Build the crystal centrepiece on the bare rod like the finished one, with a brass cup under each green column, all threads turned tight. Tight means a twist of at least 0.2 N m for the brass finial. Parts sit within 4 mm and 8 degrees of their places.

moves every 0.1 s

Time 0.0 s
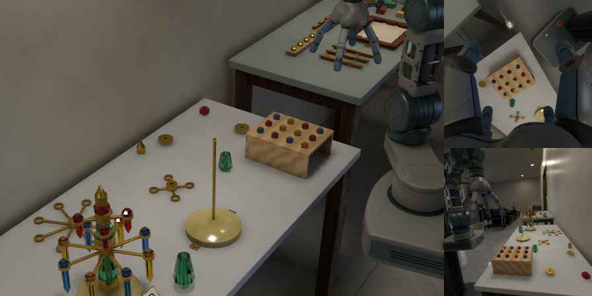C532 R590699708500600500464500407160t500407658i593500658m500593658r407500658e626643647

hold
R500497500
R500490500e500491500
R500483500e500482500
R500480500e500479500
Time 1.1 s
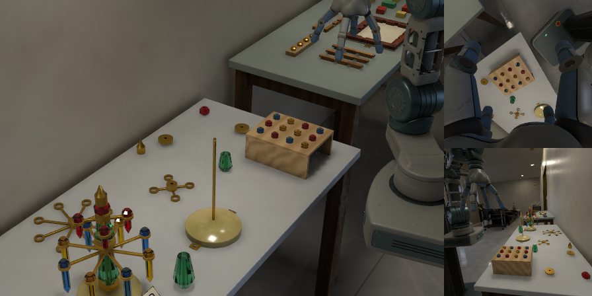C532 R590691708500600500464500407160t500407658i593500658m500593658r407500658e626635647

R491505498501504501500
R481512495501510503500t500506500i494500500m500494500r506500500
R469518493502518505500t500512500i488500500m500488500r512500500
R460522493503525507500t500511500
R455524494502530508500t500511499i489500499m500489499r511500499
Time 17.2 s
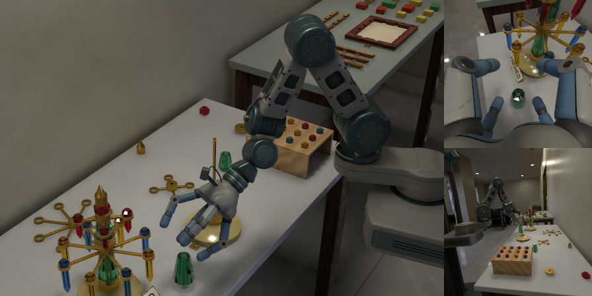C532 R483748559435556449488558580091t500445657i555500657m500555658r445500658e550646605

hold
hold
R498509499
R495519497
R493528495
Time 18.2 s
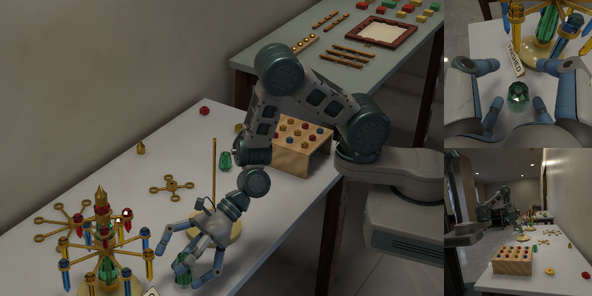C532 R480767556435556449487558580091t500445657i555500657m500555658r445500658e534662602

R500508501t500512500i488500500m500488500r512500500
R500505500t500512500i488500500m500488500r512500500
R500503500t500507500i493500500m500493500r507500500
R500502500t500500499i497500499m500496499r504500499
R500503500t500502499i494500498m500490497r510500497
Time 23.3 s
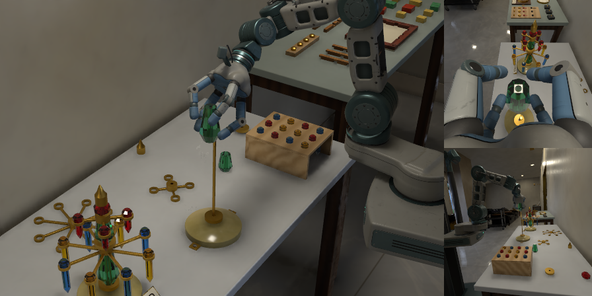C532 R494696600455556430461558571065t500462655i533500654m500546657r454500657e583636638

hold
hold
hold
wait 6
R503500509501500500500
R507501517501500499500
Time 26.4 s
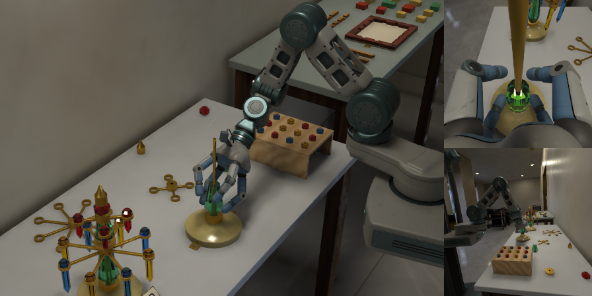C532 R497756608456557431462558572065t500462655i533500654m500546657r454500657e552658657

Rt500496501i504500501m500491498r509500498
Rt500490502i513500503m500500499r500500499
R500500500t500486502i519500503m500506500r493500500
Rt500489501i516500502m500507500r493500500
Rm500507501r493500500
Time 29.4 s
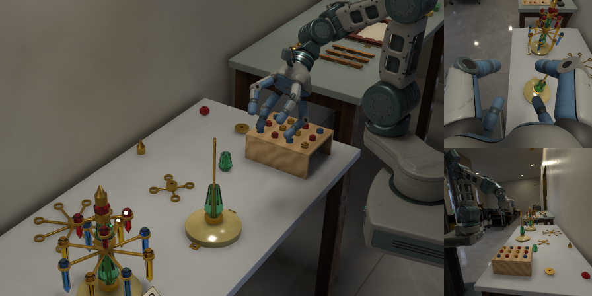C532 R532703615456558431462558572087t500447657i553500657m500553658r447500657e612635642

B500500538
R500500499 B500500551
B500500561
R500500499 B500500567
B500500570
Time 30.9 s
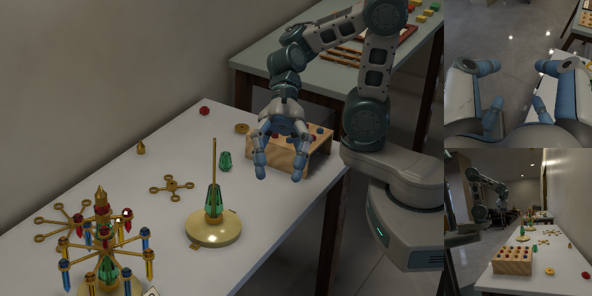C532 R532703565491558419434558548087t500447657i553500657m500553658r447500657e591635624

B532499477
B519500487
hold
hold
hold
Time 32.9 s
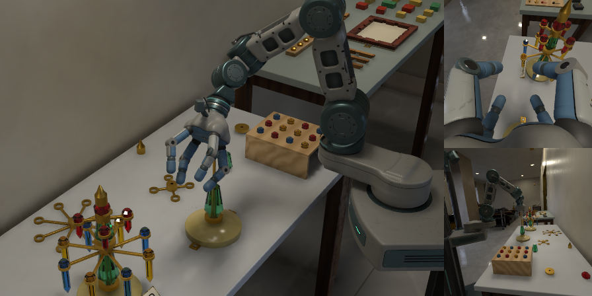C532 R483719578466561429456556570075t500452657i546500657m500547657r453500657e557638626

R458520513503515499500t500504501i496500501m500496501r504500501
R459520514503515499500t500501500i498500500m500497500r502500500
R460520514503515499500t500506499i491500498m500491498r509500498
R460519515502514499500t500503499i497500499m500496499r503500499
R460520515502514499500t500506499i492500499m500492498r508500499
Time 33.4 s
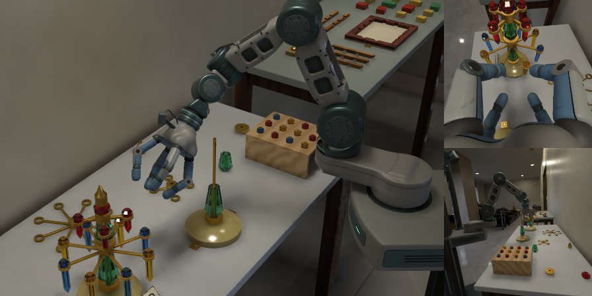C532 R461730585451565442477554581061t500459657i539500656m500539657r460500656e544643624

R460521516502515499500t500499501i503500501m500503501r498500501
R461521516502515499500t500498501
R460521517502515499500
R459522518502515499500
R459524518502515499500
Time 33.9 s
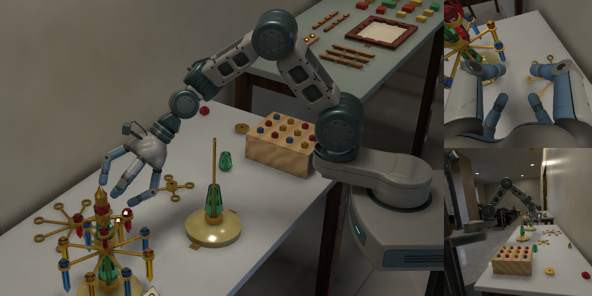C532 R439742595441569458500552585065t500458658i542500657m500542657r458500657e531651621

R459525519501515500500
R459525520501514500500
R459525521501514500500
R460525520500513501500
R463525519500512501500
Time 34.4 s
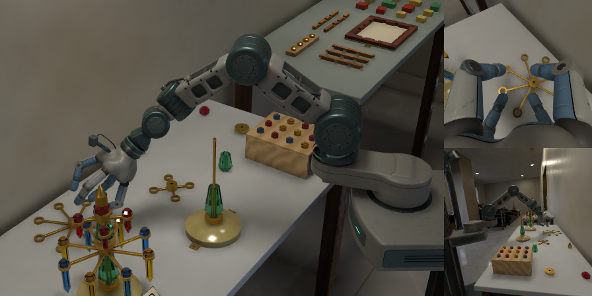C532 R417756605433570475522551583065t500458658i542500657m500542657r458500657e516666619

R467523518500510501500
R476517513500507501500
R484510509501505501500
R492504504
hold
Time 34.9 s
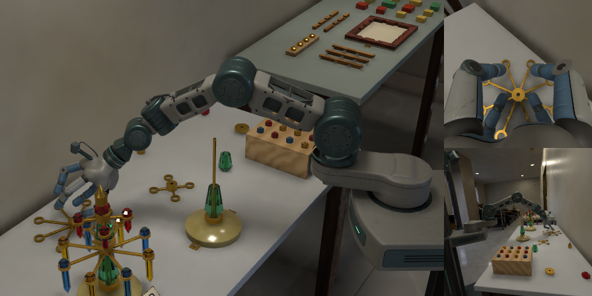C532 R406764612430570483531551581065t500458658i542500657m500542657r458500657e510678618

hold
hold
R500500499
hold
R500500499
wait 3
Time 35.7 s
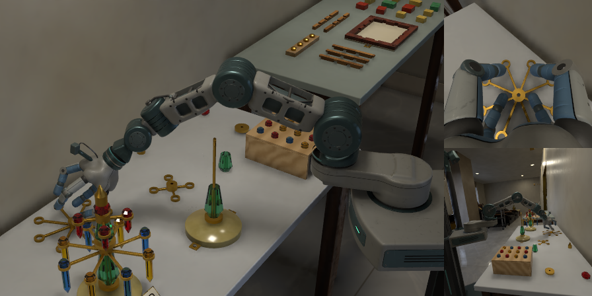C532 R406764611430569483531551581065t500458658i542500657m500542657r458500657e510678617

R497506499
R495512499
R496517499
R498517501
R499514501
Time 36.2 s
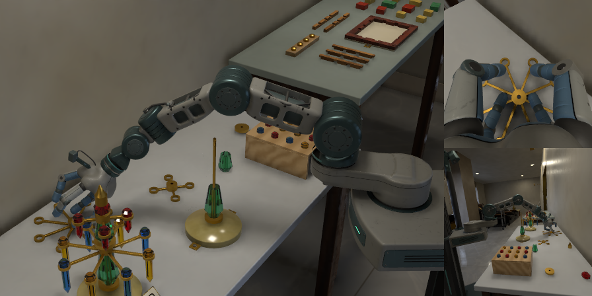C532 R404769611430570483531551581065t500458658i542500657m500542657r458500657e508684617

R499510500t500506500i495500500m500494500r505500500
R500507500t500512500i489500500m500488500r511500500
R500505500t500512500i489500500m500488500r511500500
Rt500506500i490500500m500497500r510500500
R500502499t500504500i496500500m500503500r499500500
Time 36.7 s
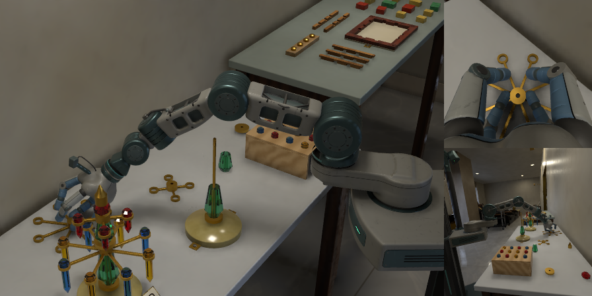C532 R404774611430569483531551581045t500470658i531500657m500534658r466500658e508687617

Rt500501499i500500499m500497499r502500499
R500502500t500504499i497500499m500491498r506500498
Rt500507497i491500496m500485495r512500496
Rt500509496i486500495m500481493r517500494
Rt500507497r516500494
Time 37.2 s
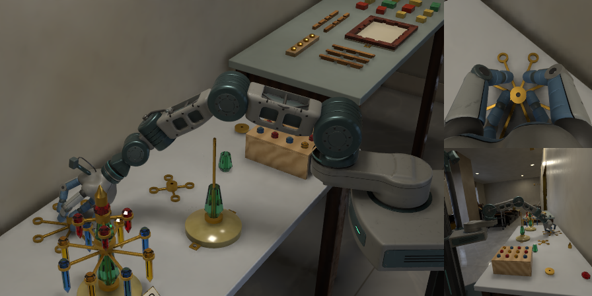C532 R404774611430570483531551581037t500477655i523500654m500533658r468500657e507688617

Ri494500498
Rt500501500
hold
R500500501
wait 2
R501490500
R503479499500499500500
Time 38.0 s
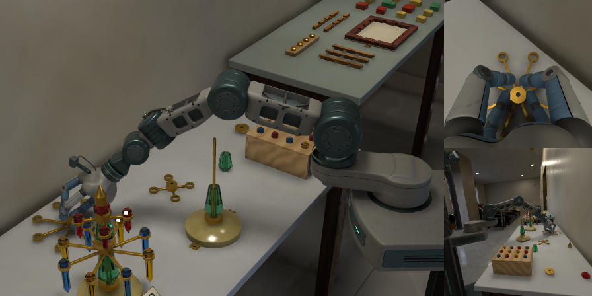C532 R404774611430570483531551581033t500480654i517500652m500532657r468500657e508686617

R510464496500495500500
R517457495500493500500
R521453495500491500500
R524453494500490500500
R525453494500490500500
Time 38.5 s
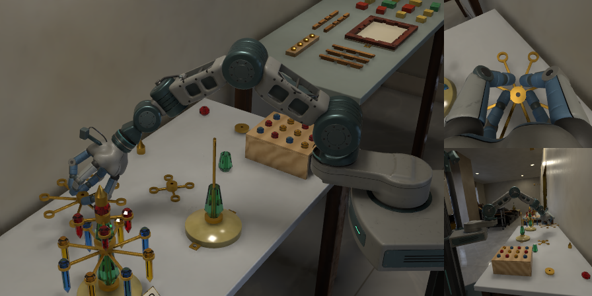C532 R414749608433569473519551584033t500480654i517500652m500532657r468500657e516667620

R526454494500489499500e525469511
R527455493500488499500
R529456495499488500500
R531456495499488500500
R532458495500487499500
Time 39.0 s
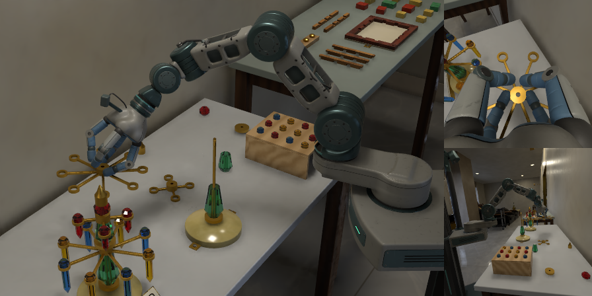C532 R430726605440569460501551586033t500480654i517500652m500532657r468500657e530652625

R533459495500487499500
R535461496500488500500
R537463495500488500500
R540465496500488500500
R542468497499488499500
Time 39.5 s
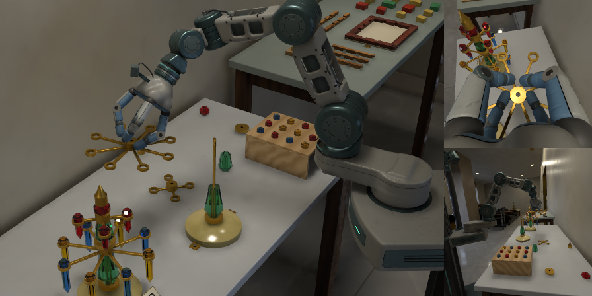C532 R447708603448569450485550585033t500480654i517500652m500532657r468500657e545643628

R544471497499488499500
R546476498500489500500
R549481497500490500500
R551488498500491499500
R551495499500493499500
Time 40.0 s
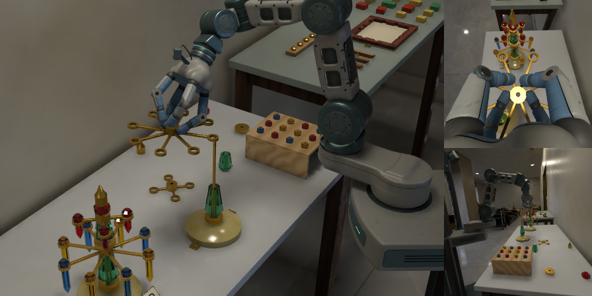C532 R475697602459569441469550581033t500480654i517500652m500532657r468500657e561637629

R548502499
R543507499500498499500
R531508499
R519507500
R509504500
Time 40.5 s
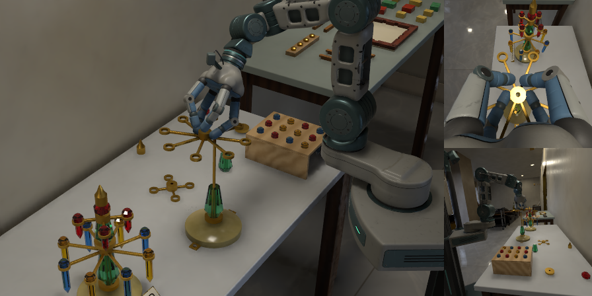C532 R492700602461570440467551580033t500480654i517500652m500532657r468500657e576635626

hold
R501500499500499500500
hold
hold
R505499508500500499500
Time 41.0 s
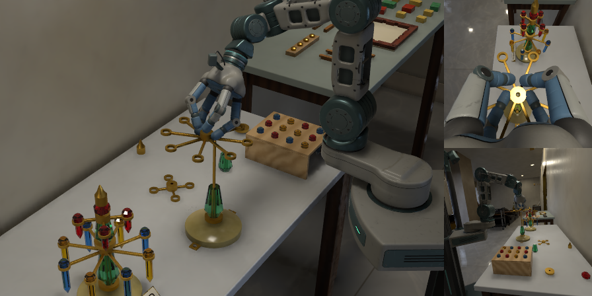C532 R493700602461569439467551579033t500480654i517500652m500532657r468500657e577635626

R510500514501500498500
R512503516
R510506512501500499500
R505507507
R502507503
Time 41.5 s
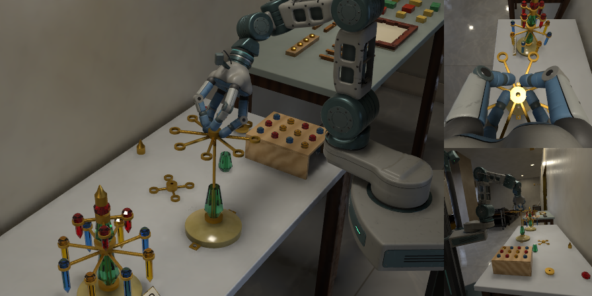C532 R497703608463571440468550580033t500480654i517500652m500532657r468500657e578635628

R500507501
R500509500
R500517500
R500527500e496501506
R500537500
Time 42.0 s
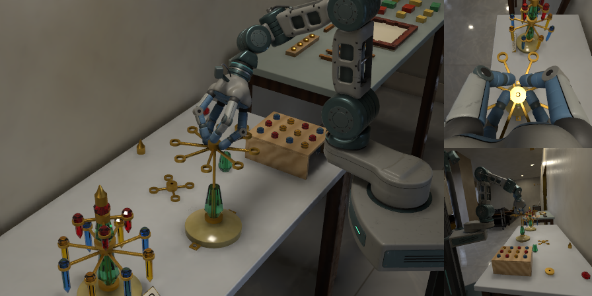C532 R497713608463571440468550580033t500480654i517500652m500532657r468500657e577635630

R501542500
R501544499
R500543500
R500537500
R500530500501501499500
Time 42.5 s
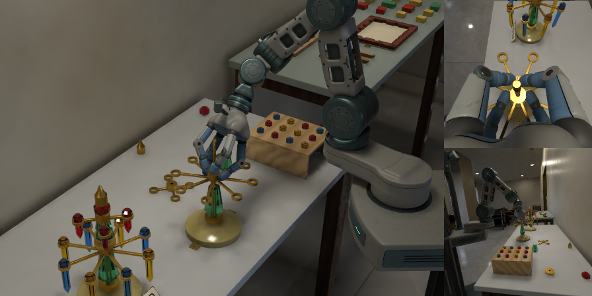C532 R497735608463571440468551580033t500480654i517500652m500532657r468500657e565638637

R501521500
R501514500
R501506500t500496501i505500502m500488496r511500496
R500501500500500500500t500489503i512500504m500496499r503500499
Rt500485504i517500505m500502500r497500500
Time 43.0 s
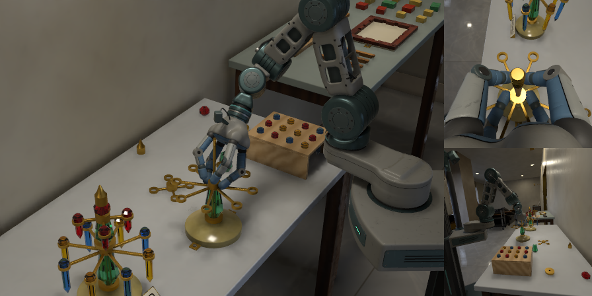C532 R497740608463571441468550581037t500476655i521500654m500532657r468500657e561639639

R500501500i514500504m500503500r497500500
Rt500494501i509500502m500503500r497500500
Rm500503500
hold
Rm500503501r498500501
Rm500503501
Rr497500501
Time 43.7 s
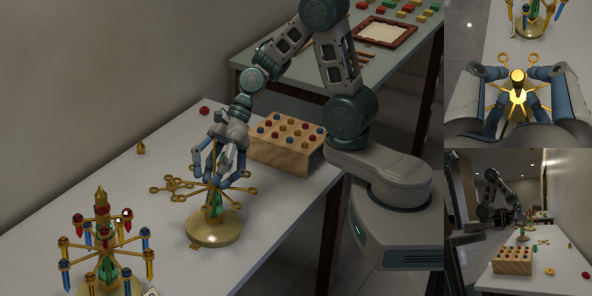C532 R497740608463571441468550581051t500465657i535500657m500535657r465500657e561639639

Rm500503501
Rm500504501
hold
hold
Rr497500501
Rm500504502
hold
hold
Rr497500501
hold
hold
hold
Rm500504501
hold
hold
hold
Rm500505501
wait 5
Rm500505500
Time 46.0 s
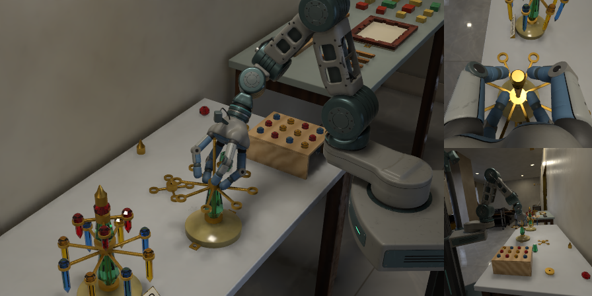C532 R497740608463572441468550581051t500465657i535500657m500535658r465500658e561639638

hold
hold
Rm500504501
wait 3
Rm500504502
hold
hold
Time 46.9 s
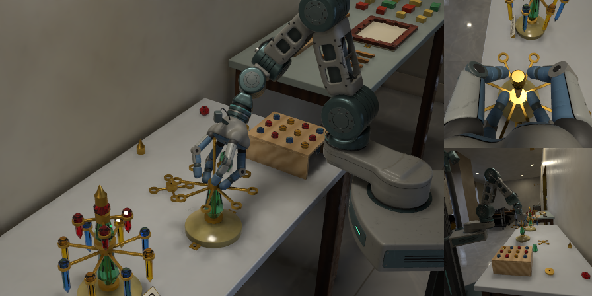C532 R497740608463571441468550581052t500465657i535500657m500536657r465500658e561639638

hold
Rm500504501
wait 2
Rr498500500
R501500501m500503501
R503493505
R507483510
R513471519m500500501r499500500
R518466526501501499500m500498499r501500500
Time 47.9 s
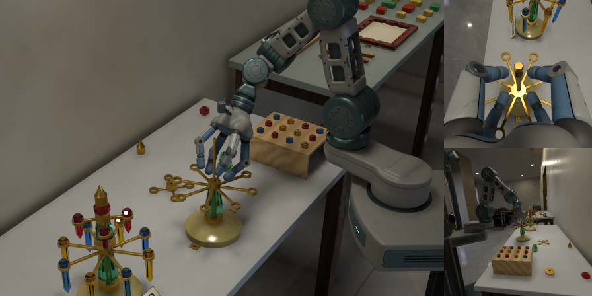C532 R500733612463572441469550581054t500465657i535500657m500538659r463500658e568637638

R522468533501505499500r502500500
R524473537501508499500t500494500i506500500m500504499r496500500
R525479541501510499500t500482500i518500500m500517500r483500500
R525484543501512499500m500516500
R524490545501513499500
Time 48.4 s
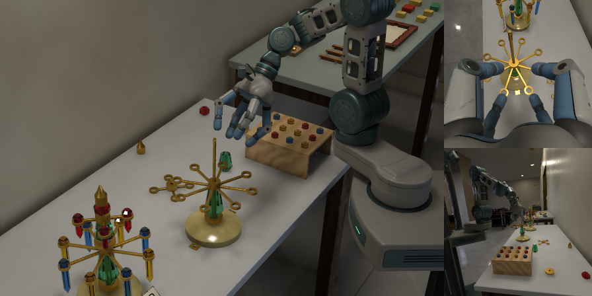C532 R511721631456573448480548585072t500454658i545500658m500545658r455500658e587635635

R523494546501513499500
R521498548501514498500e516500510
R519502548501514498500
R517505548501514498500
R514507548501515498500
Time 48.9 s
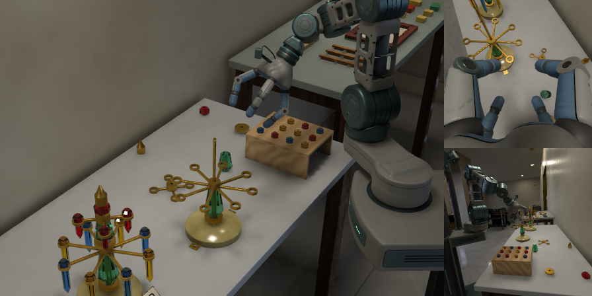C532 R523719659446576463506547588087t500447657i553500657m500553658r447500658e594635641

R511509547501515499500
R510511547501515499500
R508513547501515498500
R505515547501515498500
R503517546502515498500
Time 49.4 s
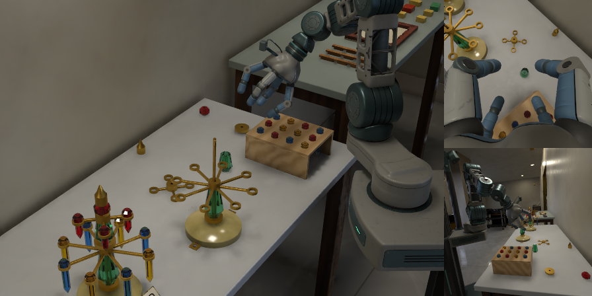C532 R527725682440577478529546584087t500447657i553500657m500553658r447500658e594636651

R501518546502515498500
R498519546501515499500
R496521546501516499500
R494523545501516499500
R492524544501515499500
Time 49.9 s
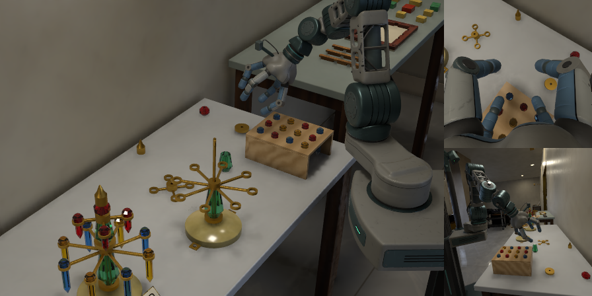C532 R526737711439579498555544571087t500447657i553500657m500553658r447500658e590641665

R490526543501514499500
R488528542501513499500
R486530540501513499500
R485532537501512500500
R486533531501510500500
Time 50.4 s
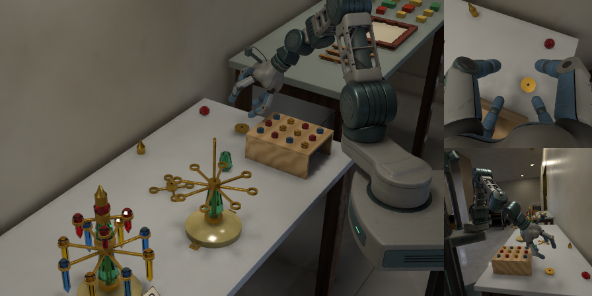C532 R520752733441580512570543557087t500447657i553500657m500553658r447500658e582653679

R488533524501508500500
R491527514501505500500
R494518506
R497509501
hold
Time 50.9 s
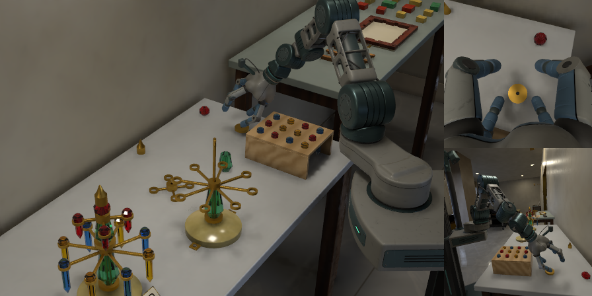C532 R517764741443580517575543551087t500447657i553500657m500553658r447500658e577662686

hold
R500499500
R499500500
R497506501
R495512501
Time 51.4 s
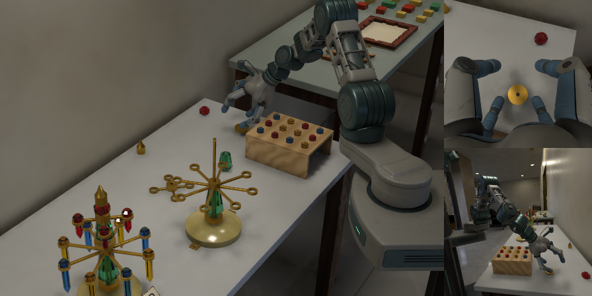C532 R516766741443580517575542551087t500447657i553500657m500553658r447500658e577663687

R495516501
R497517500
R498514500
R499509500t500506500i494500500m500494500r506500500
R500505500t500512500i488500500m500488500r512500500
